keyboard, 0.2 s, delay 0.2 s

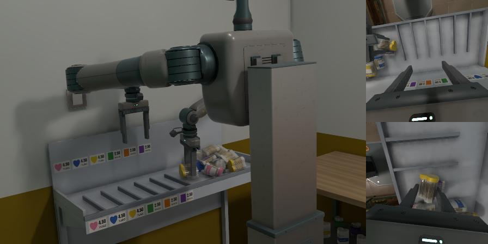R 3 588 1884, -2 100 8, -37 -8 93, 56. L -231 410 1834, 0 100 0, -81 0 -59, 100. Base. Camera 630, -1 19 98, 100 5 0

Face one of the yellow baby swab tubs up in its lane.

R> r15 x3 L> d26 r7 w7 i4 q8 l8
